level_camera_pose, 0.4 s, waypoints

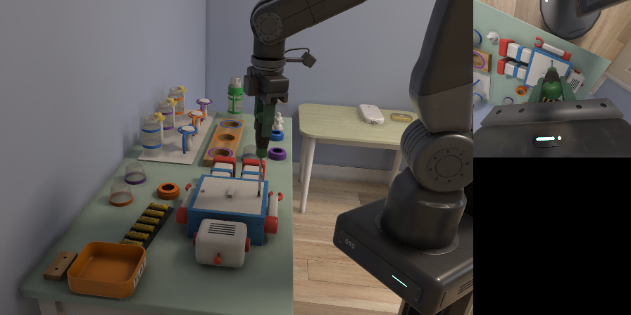R 71 333 815, 0 100 0, 34 0 -94, 31. Base. Camera 585, 2 45 89, 100 -4 0
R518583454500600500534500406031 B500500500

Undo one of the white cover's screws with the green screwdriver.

R518584453500600500596500474021
